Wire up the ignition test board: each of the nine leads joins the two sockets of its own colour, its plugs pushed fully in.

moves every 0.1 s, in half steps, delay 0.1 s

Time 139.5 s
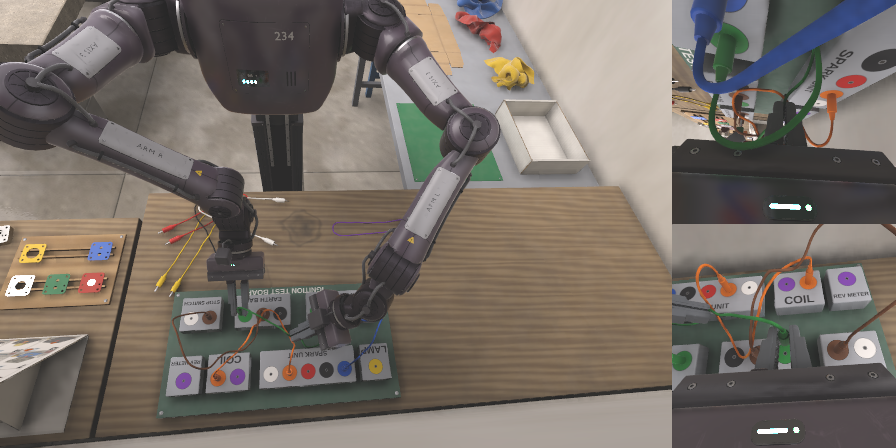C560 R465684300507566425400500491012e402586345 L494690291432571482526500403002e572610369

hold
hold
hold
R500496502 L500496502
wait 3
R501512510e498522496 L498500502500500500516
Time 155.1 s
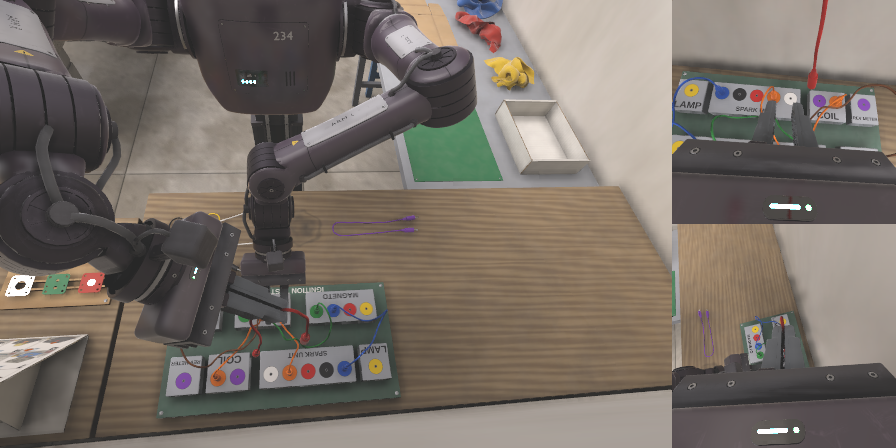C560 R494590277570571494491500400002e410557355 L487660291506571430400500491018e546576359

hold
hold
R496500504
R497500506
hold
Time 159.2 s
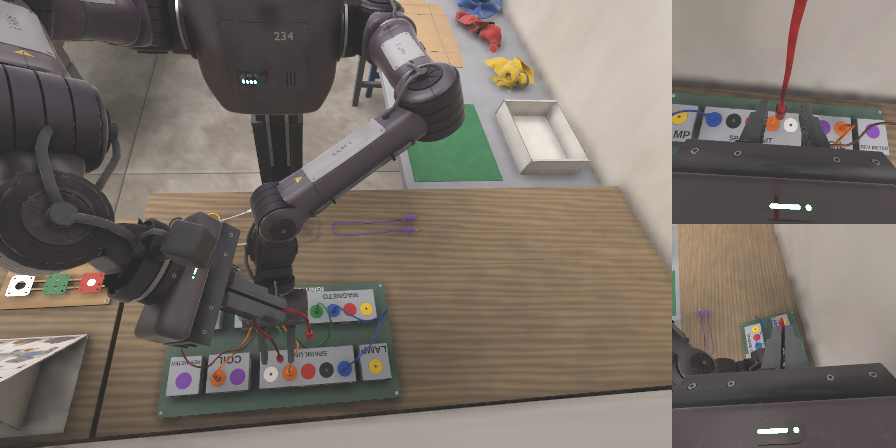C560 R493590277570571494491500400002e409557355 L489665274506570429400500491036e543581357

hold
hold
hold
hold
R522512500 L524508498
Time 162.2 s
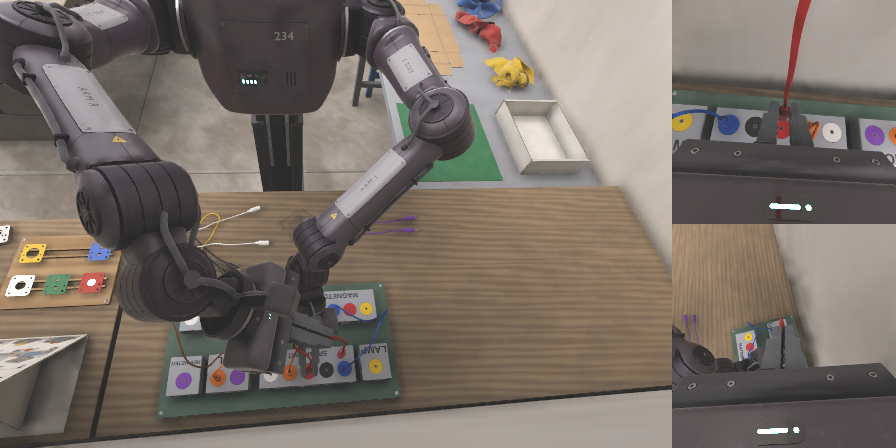C560 R508611274570571494491500400002e417567349 L504684271506567426400500491012e552592358

R499526508 L497526514
R499530508 L499520506
R497534508 L500518500
R499534508 L500518500
R499528508 L500520502
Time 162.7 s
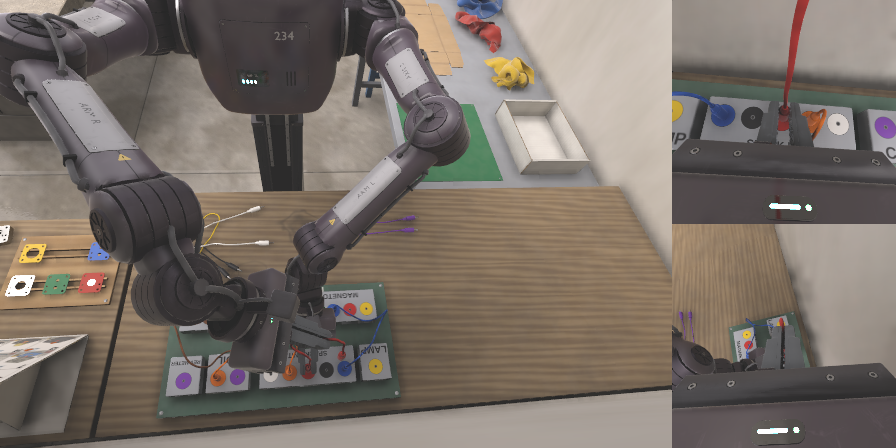C560 R508619275570571494491500400002e415570348 L503691273506568427400500491012e551596357

R499518508 L500518502e498524498
R499508506 L500514504
hold
R498500502
hold
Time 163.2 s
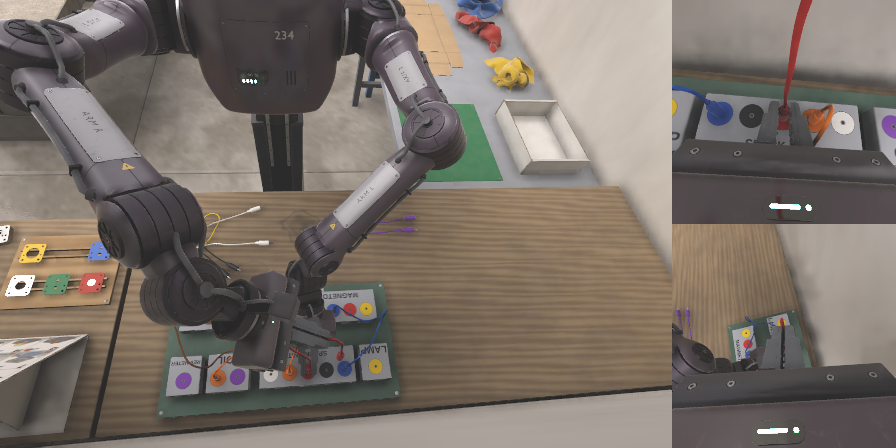C560 R508622276570571494491500400002e413572347 L503693273506567426400500491012e551599357

hold
hold
L498512504
L498522502
L498530502
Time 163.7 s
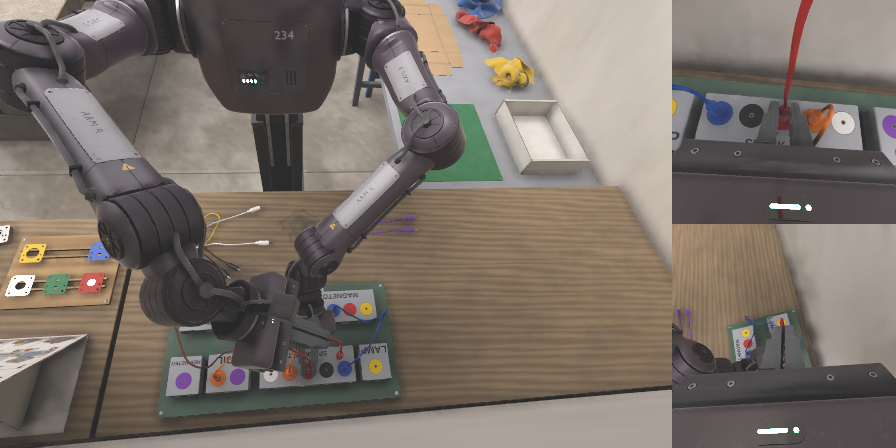C560 R508623276570571494491500400002e413572347 L503694273507567426400500491012e551599357

L498534502
L500532504
L500530504
L500518504
L500506504
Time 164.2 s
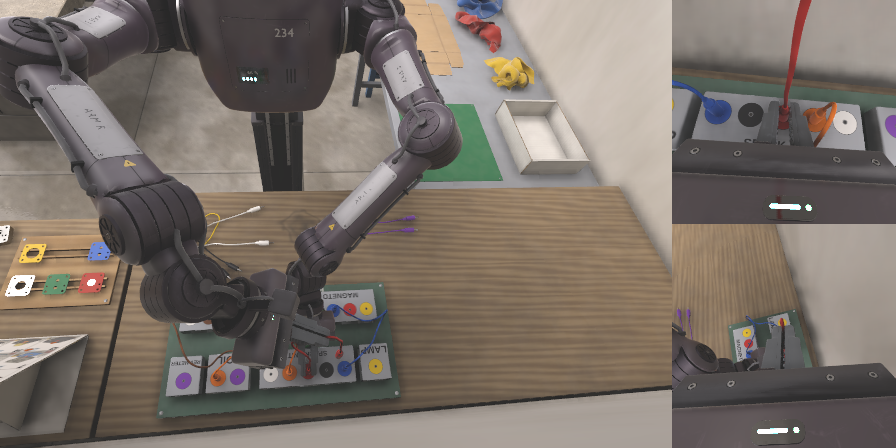C560 R508622276570571494491500400002e414572347 L503695273507566425400500491012e550601357

L498504504
hold
hold
hold
hold
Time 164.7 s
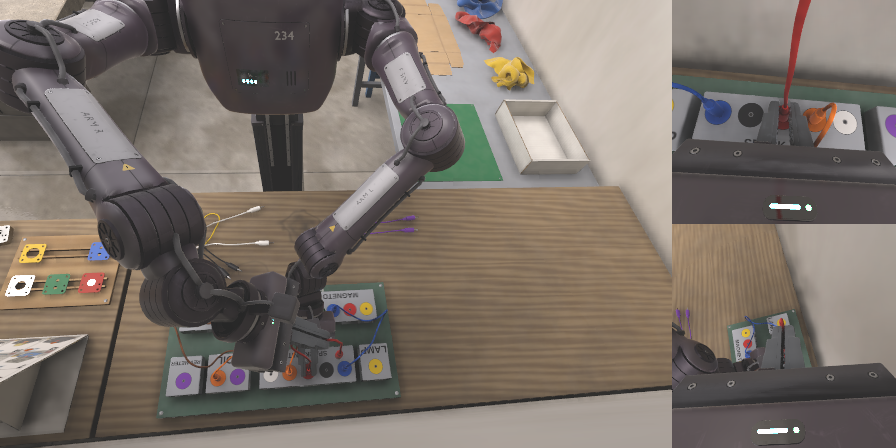C560 R508623275570571494491500400002e413572347 L503695273507567426400500491012e551600357

L498504504502500500510
L498504504502500500509
hold
hold
L500494504
L499478514
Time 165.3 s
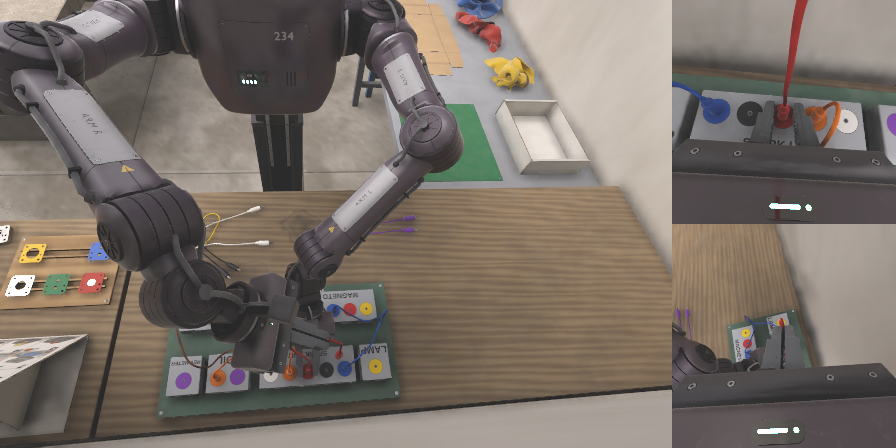C560 R508623275570571494491500400002e413572347 L503696273507568427400500491021e550600357

L498462524
R499500510 L501452528
R498504516 L503448534
R494506523 L507444554502500500500e532464515
R493508529 L510438575e538460518
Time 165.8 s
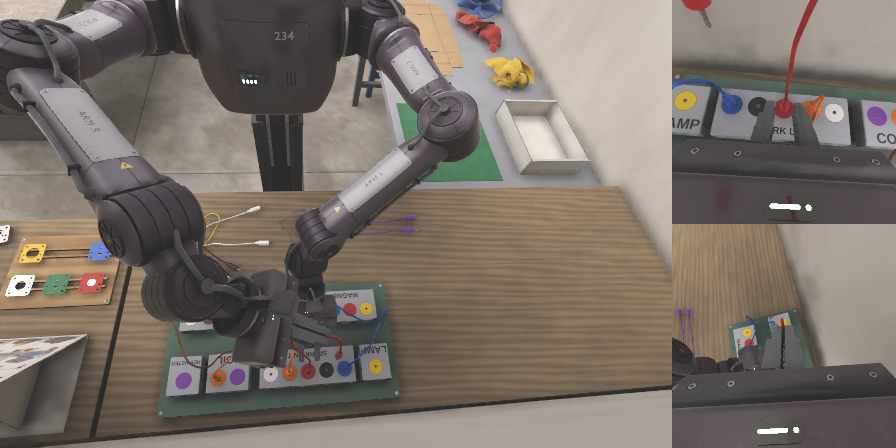C560 R507623277570571494491500400002e412572347 L504685280506568427400500491021e556594359

R492508537 L509440588502500500500e540466522
R490510543 L509444592e536470523
R489514547 L511450593504500500500e530472521
R487518554 L512454595e526472522
R486520562 L512456597504498500500
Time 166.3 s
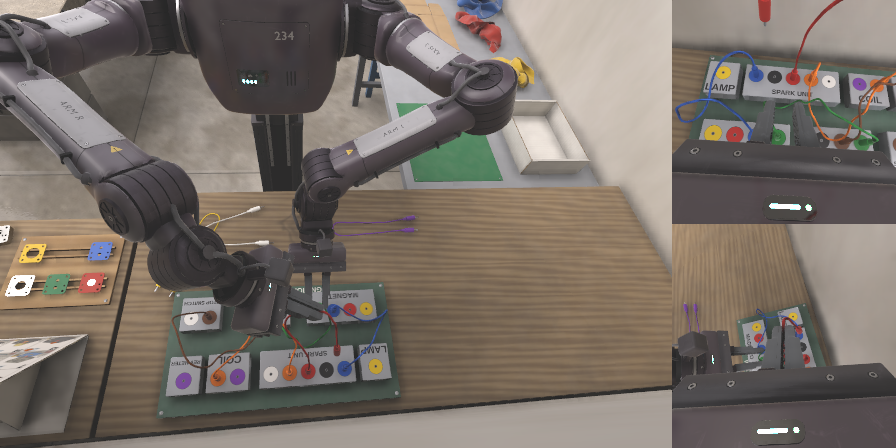C560 R505627288570571493491500400002e402572349 L507669304506569428400500492021e567584365

R484520566 L512458595
R484520564 L508466580e503470510
R486518558 L506476560502500500500e491454509
R489514549 L503488534e488466505
R490512543
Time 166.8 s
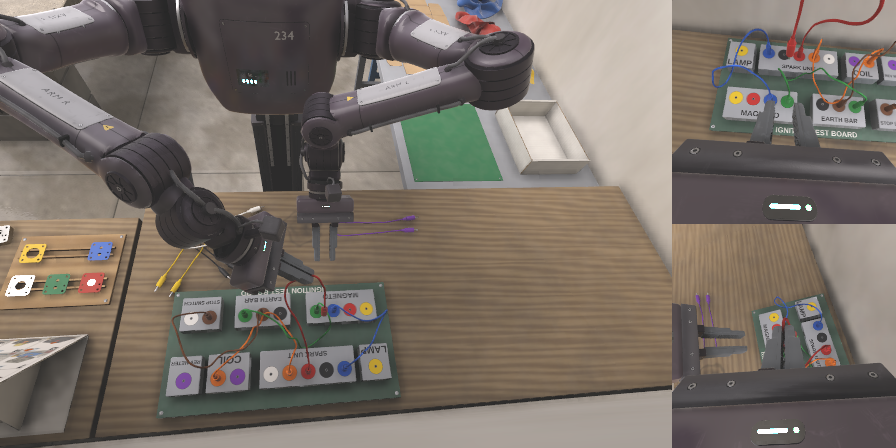C560 R501632304570571493491499400002e389574352 L509660325506570429400500492021e569575369

R493512535
R495510531
R496506524
R496502519
R497500510
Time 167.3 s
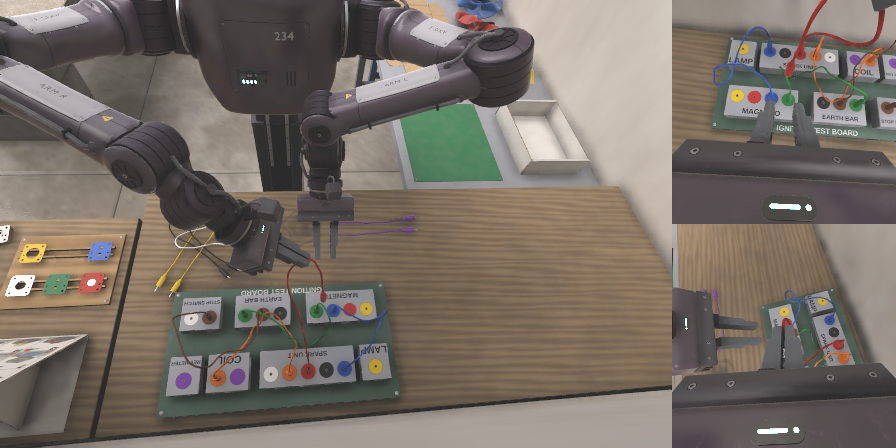C560 R499635312570571494491500400002e384576354 L509660325506571430400500491021e568573369

hold
hold
hold
hold
R500498504
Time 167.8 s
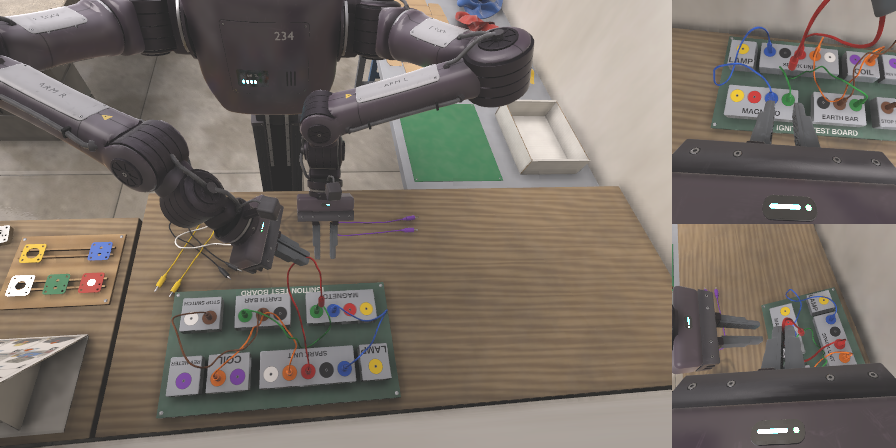C560 R499635312570571494491500400002e384576354 L509660325506571430400500491021e568573369

hold
hold
hold
hold
hold
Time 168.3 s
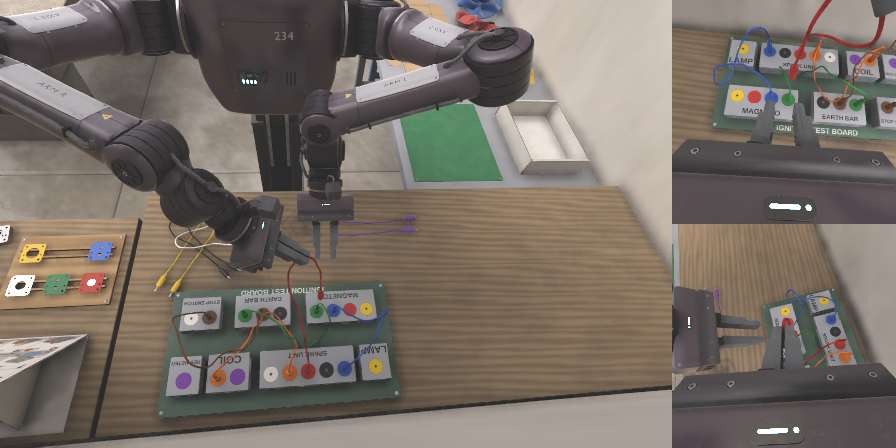C560 R499635313570571494491500400002e384576354 L509660325506571430400500491021e568573369

hold
hold
hold
hold
hold
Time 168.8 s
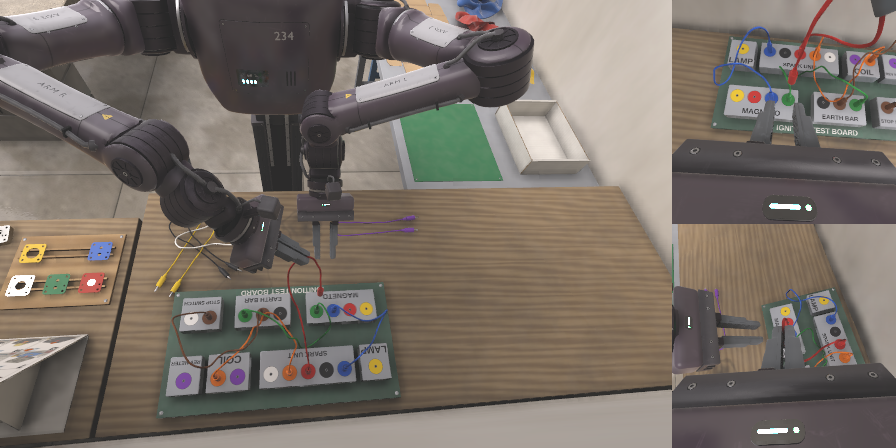C560 R499635313570571494491500400002e384576354 L509660325506571430400500491021e568573369

hold
hold
hold
hold
hold
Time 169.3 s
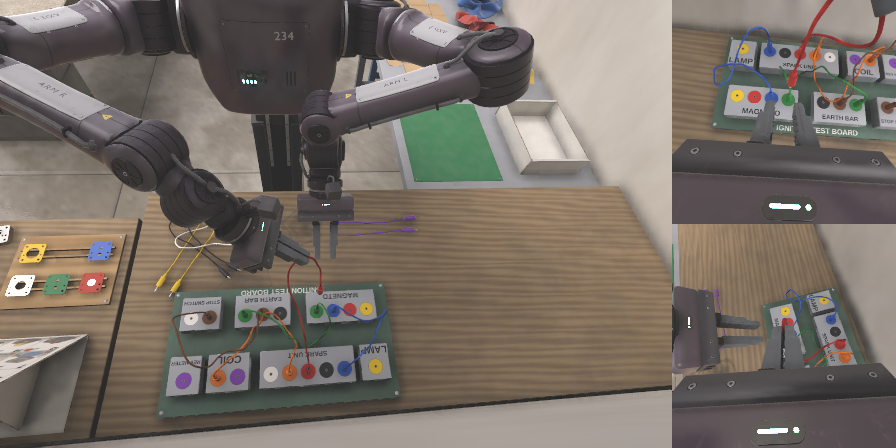C560 R499635313570571494491500400002e384576354 L509660325506571430400500491021e568573369

hold
L494516482498500500515
L490532461
L493534446
L494526440498500500500
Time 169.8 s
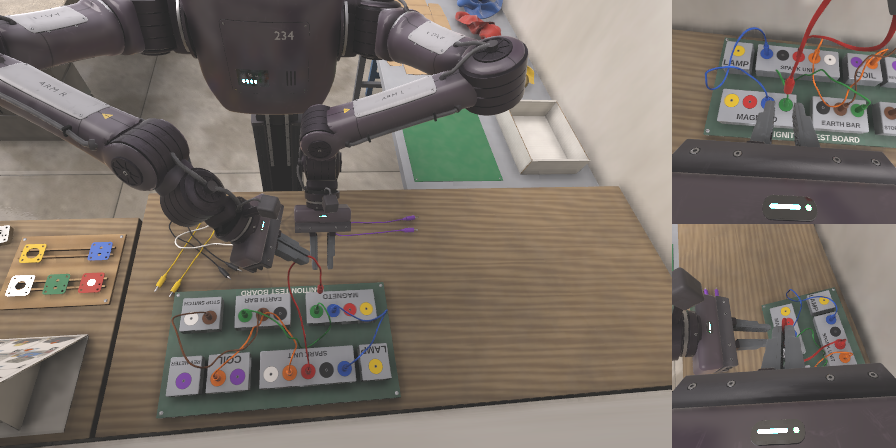C560 R499635313570571494491500400002e384576354 L508665319506570429400500491023e567576368

L497514454
R500498504 L501504472498500500500
hold
L500496500
hold
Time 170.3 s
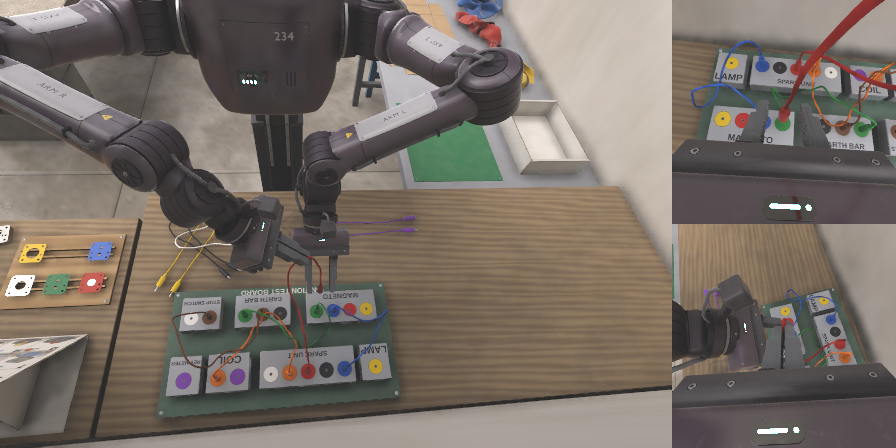C560 R499635312570571494491500400002e384576354 L508668309506569428400500491036e567580367

hold
L500500502500500500465
hold
hold
hold
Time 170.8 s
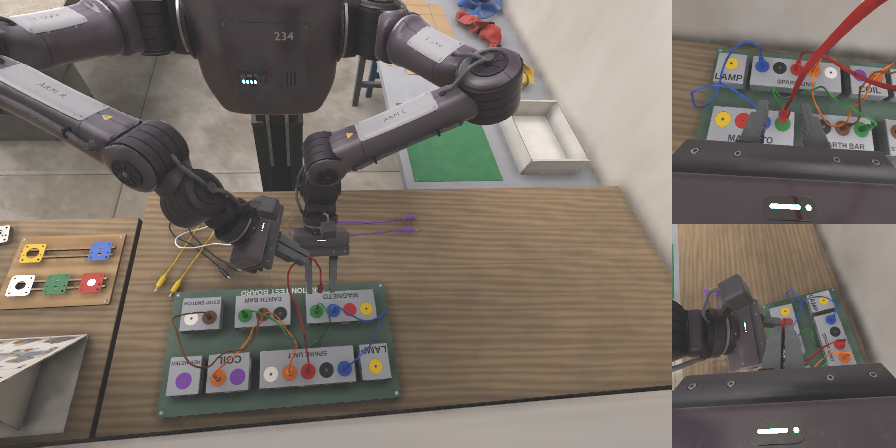C560 R499635312570571494491500400002e384576354 L508668309506569428400500491029e568580367

hold
hold
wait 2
R509520485 L518500500e513496509
R517548468 L538504496e532496521
R522582462 L553512491498500500500e545504530
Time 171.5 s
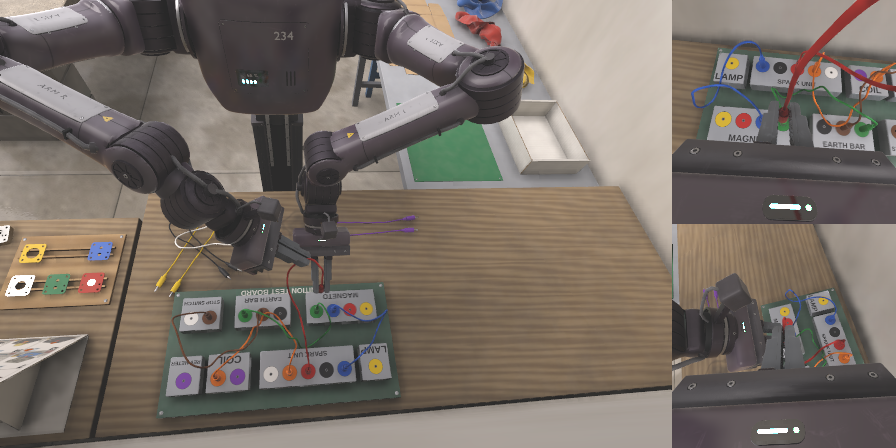C560 R500637311570571494491500400002e385576353 L509668309506569428400500491012e569580368

R520608460 L559522490e550514533
R519620464 L557532490496500500500e554534535
R515622470 L548538493e552550535
R512622475 L536544498498500498500e537552524
R510618475 L522542500e524548516
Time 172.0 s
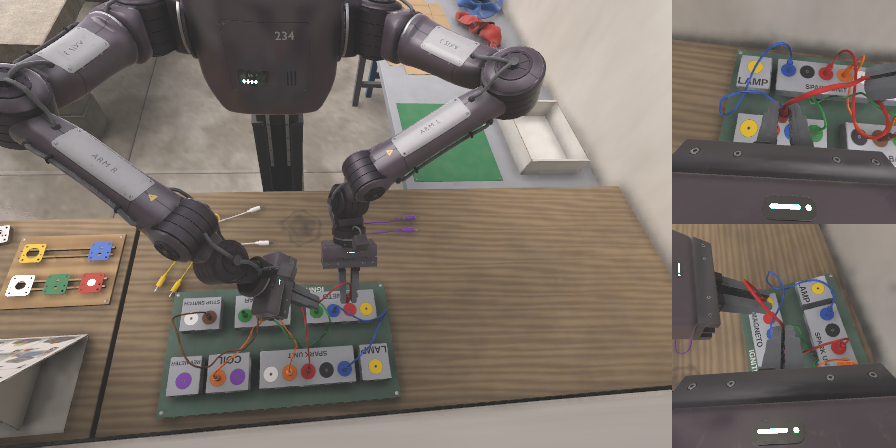C560 R506666300570571494492500400002e397590346 L524675306507568427400500491012e582586377

R506598479 L510534499e511536509
R503574488 L502522500498502500500e504520504
R500538496 L498508502e500508502
Le500504498
hold
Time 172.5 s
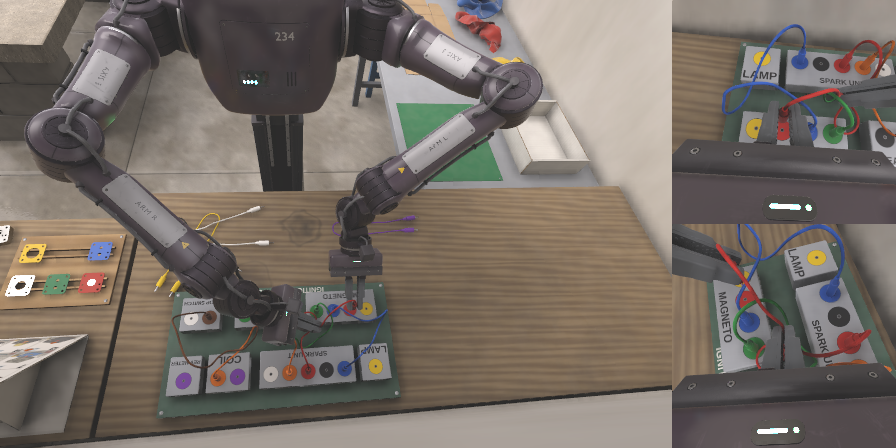C560 R508690295570571494491500400002e406604344 L527684305506567426400500492012e586594380

R498498502 L498498502
hold
hold
hold
hold
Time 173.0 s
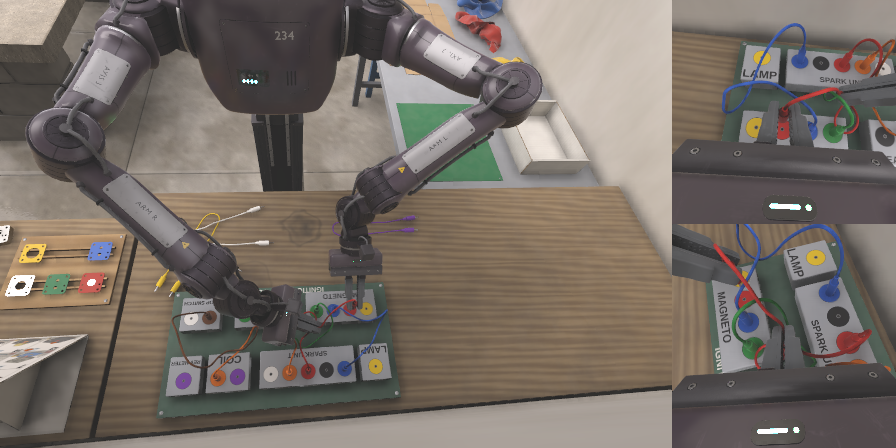C560 R508690295570571494491500400002e406604344 L527684306506567426400500491012e586594380

L496498500
hold
hold
hold
R498498502500500500516 L497510510
L496524517e502522498
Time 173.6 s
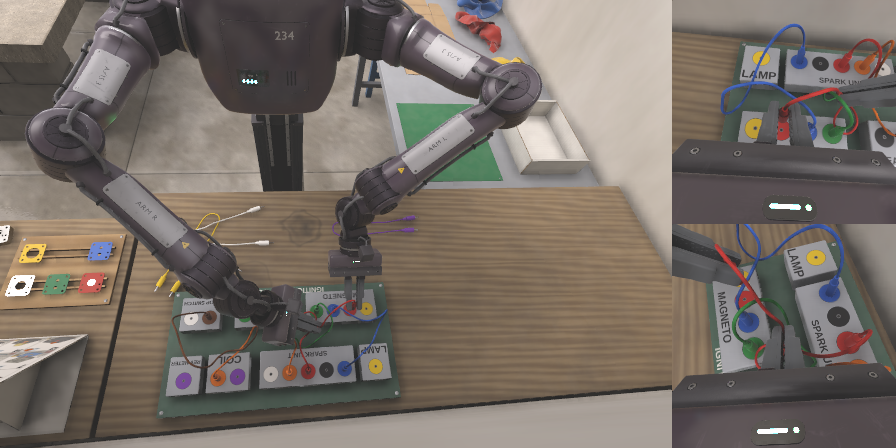C560 R508690295570571494491500400002e406604344 L527684305506567426400500491012e586594380

L497526512e502526500
L498520504e502524500
L498518502e494516499
R494494503 L500516500
R476472504 L498518500
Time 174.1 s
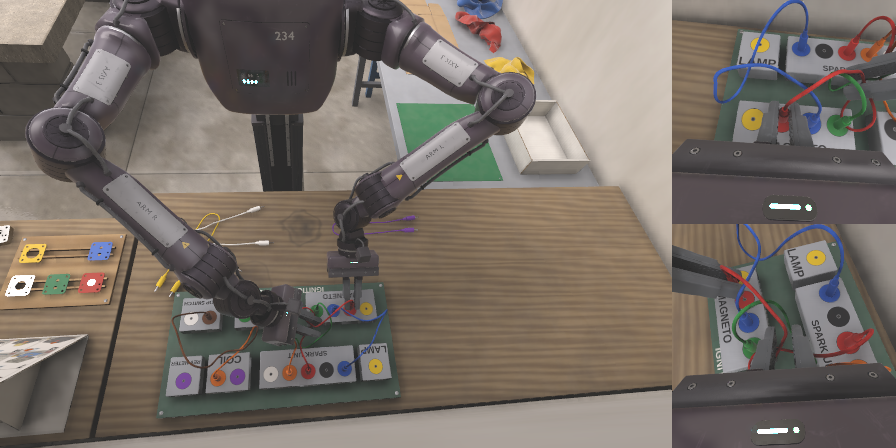C560 R508689295570571494491500400018e406604344 L527690307506567426400500491012e586599380

R462450506 L498520502
R472460505 L498514502
R488484503
hold
hold
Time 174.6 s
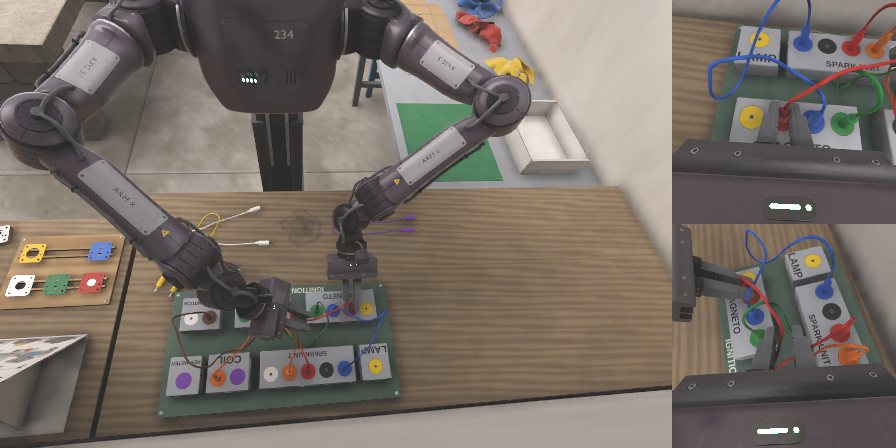C560 R502682296570571494491500400018e399599345 L527693307507566426400500491012e585600379

hold
hold
R498500500
hold
R498498500
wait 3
R492470503 L498512502
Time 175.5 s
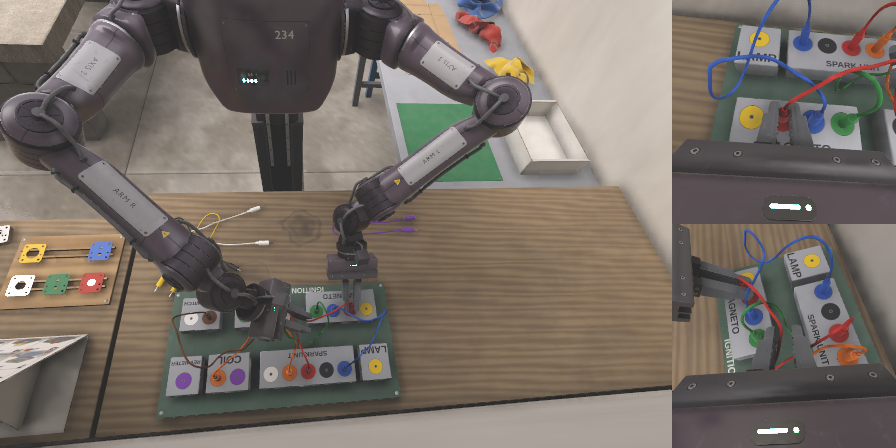C560 R502682296570571494491500400018e400599345 L527693307507567426400500491012e585600379

R487438509502502502500 L498520502e494518499
R482410522513512511500 L498526502e498522498
R478398538524524522500 L498530502e496524498
R479398554531536531500 L498532502
R481412568536544539500 L498530502
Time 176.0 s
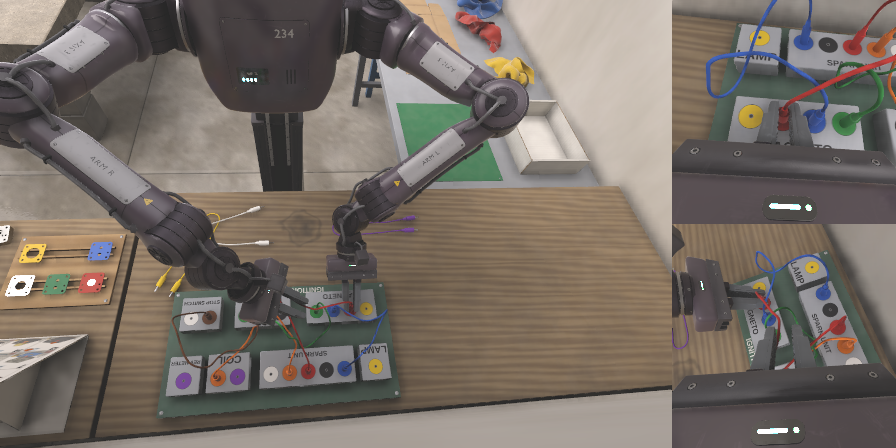C560 R499664301564577494482507402018e395587347 L527694307507565425400500491012e586603380

R484428578534550541500 L498518502
R484442586530554541500 L498506504
R486452598526556544500 L498504504
R487460610522556542500e572440513
R490468622516554541500e575426527
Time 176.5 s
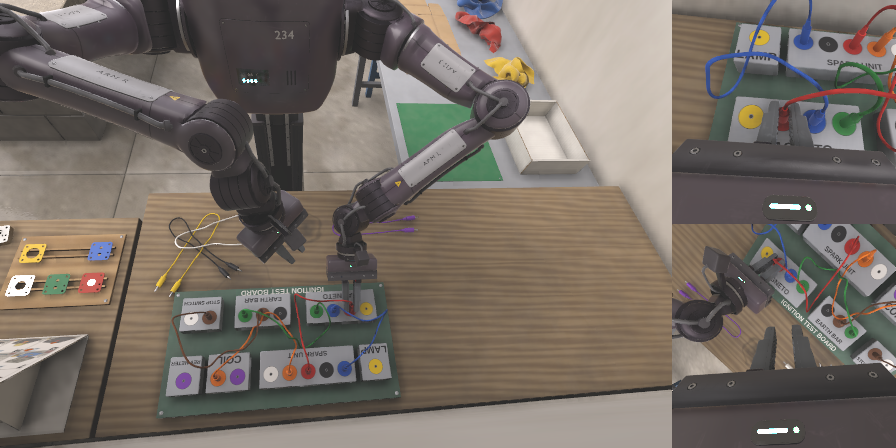C560 R494645322529596497434518427018e403569350 L527694307507566426400500491012e587603380

R490476622510550537500e576416541
R490488603507536527500e558434538
R492496577504520516500e532470521
R492500543e515492507
R495500513502502502500
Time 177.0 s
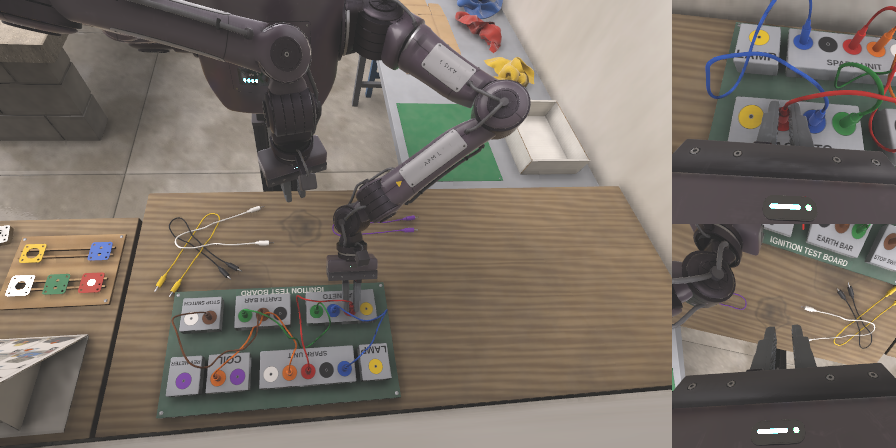C560 R492640350501600499409500458018e418552358 L527694307506566425400500491012e586603380

hold
hold
hold
hold
R498500504
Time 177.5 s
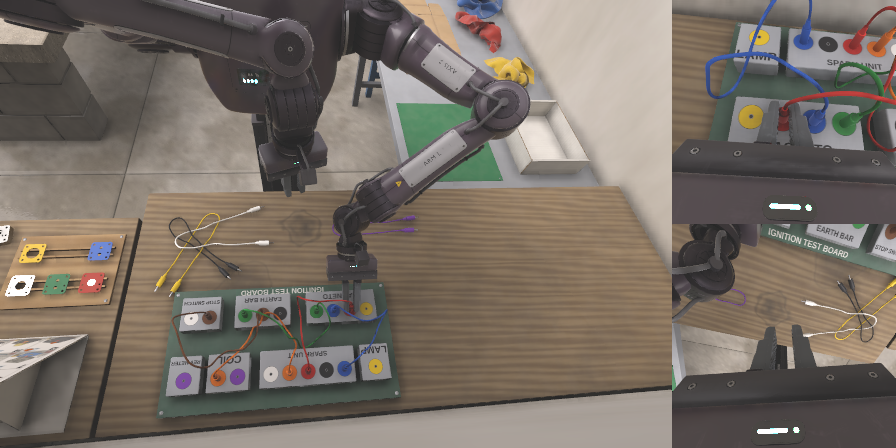C560 R492640352500600500409500459018e419552358 L527694307507566426400500491012e586603380

hold
hold
hold
L498504504502500500510
L498504504502500500509
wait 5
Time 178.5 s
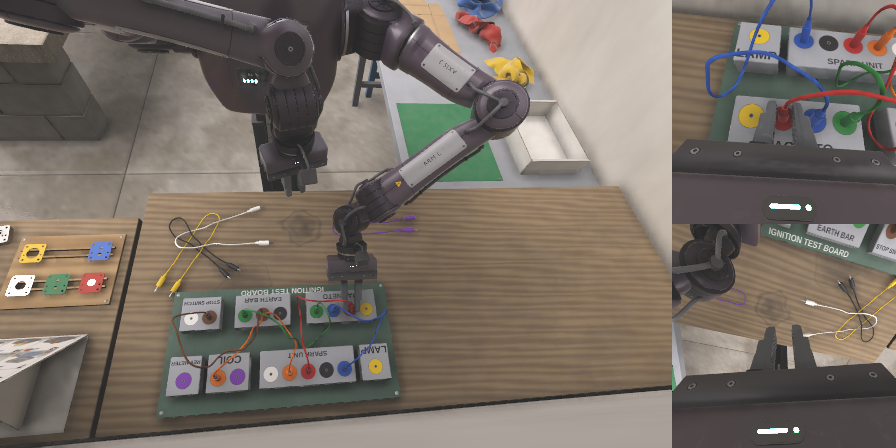C560 R492640352500600500409500459018e419552358 L527695307507567426400500491021e586603380

hold
R484508506500494500500 L497486508
R464526506500486500500 L496470519
R440548504500470498500 L494462521
R420566504500452500500 L491462513
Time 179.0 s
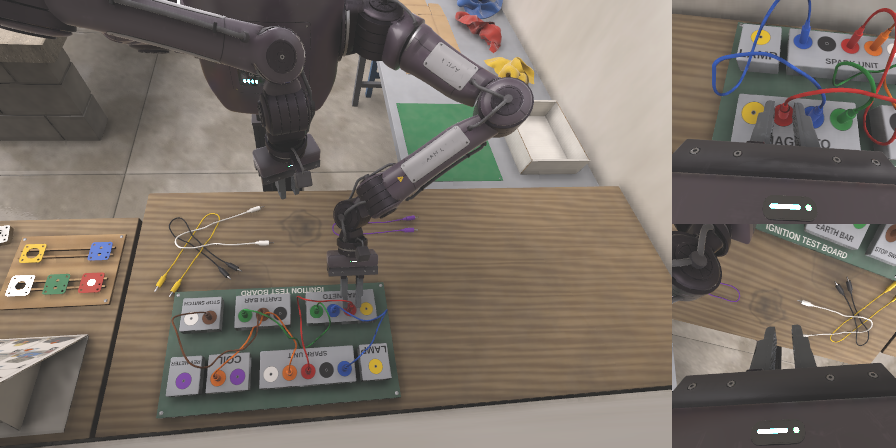C560 R487644352500600500412500452018e416553357 L527691309506567426400500491021e588602382

R412576503500440500500 L489462509500502500500
R412578503500434500500 L483456512502504500500
R418578504500430500500e450522499 L478450516502506500500
R422578506500428500500e456522500 L474450519502508500500e498482496
R424582506500430500500e459528496 L474452521502510500500
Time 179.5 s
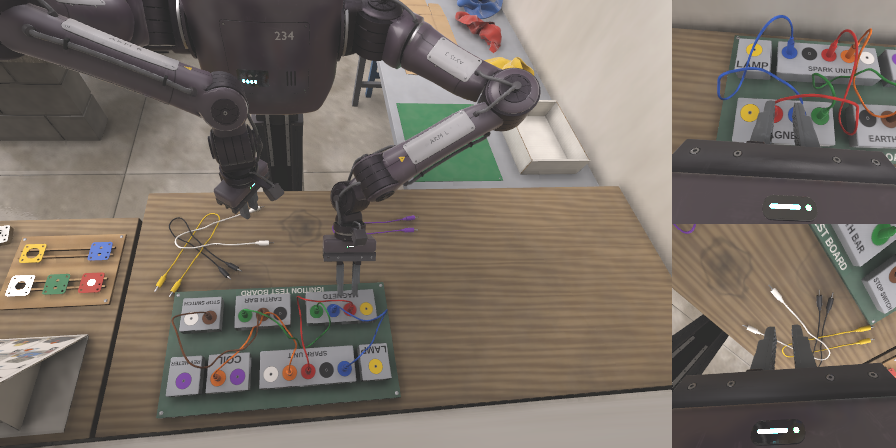C560 R464666352500600500456500410018e400559356 L522679313503568427400500495021e590600384

R422588504500434500500e459538492 L470452521502510500500
R426592501498444500500e446572485 L468454521504510500500
R430596503500458500500e430606487 L468454519502510500500
R438596504500474500500e431616497 L468456521502510500500
R450594503e440614508 L466456523502508500500
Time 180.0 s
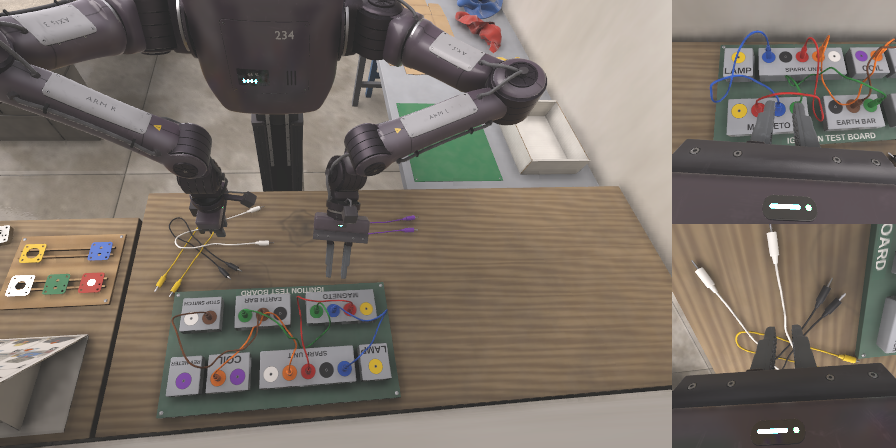C560 R444691353500600501505501400018e386576353 L514667318496569428400500505021e589595383

R466580503e457596512 L468456525502508500500
R482560504e477570506 L468456523502508500500
R492540503e492542505 L472462521
R498526500 L478472518500502500500
R502512500 L485480514
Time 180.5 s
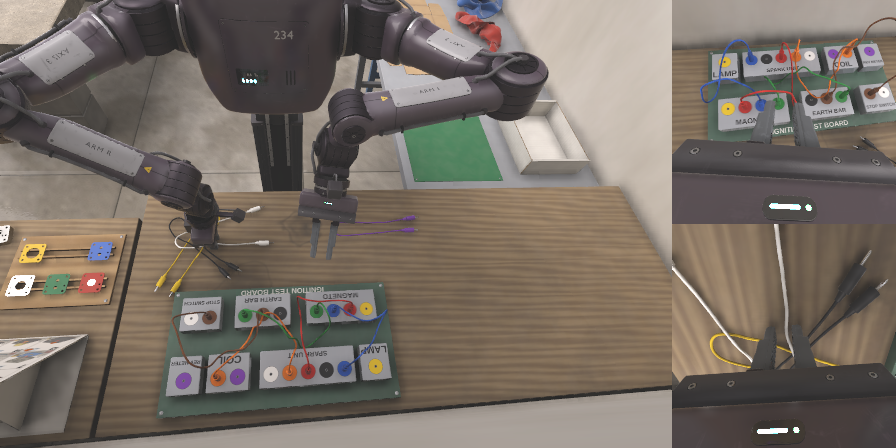C560 R437709353500600500507500400018e376599355 L506656324492570430401500511021e584588379

hold
R500502502
hold
hold
hold
hold
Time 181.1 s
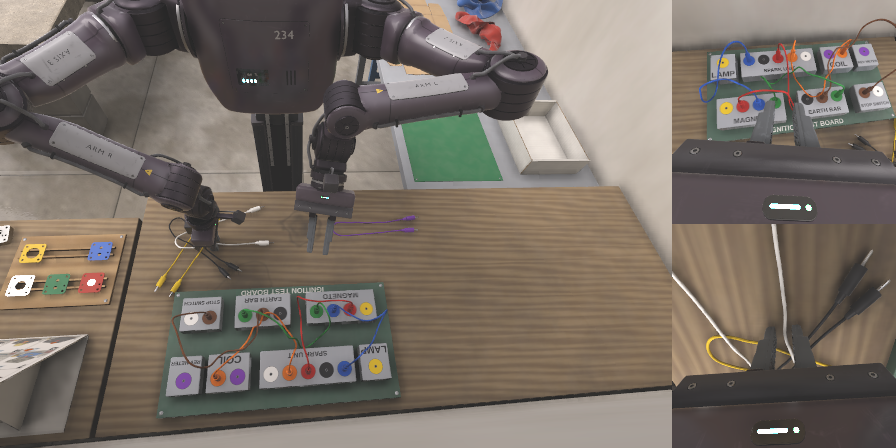C560 R438710353500600500507500400018e376599355 L505654325492570430401500512021e582587377

hold
hold
R500502502500500500482
hold
hold
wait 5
